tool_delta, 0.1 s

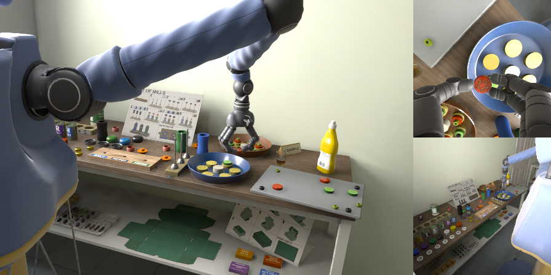R 150 495 1315, 0 100 0, -95 0 -31, 29, tips 0 -27 158, 15 24 160, -15 25 160. Base. Camera 577, 1 32 95, 100 -5 0

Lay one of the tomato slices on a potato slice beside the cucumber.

R471546501499500498498t500501500i500499500m500499500 B500500500
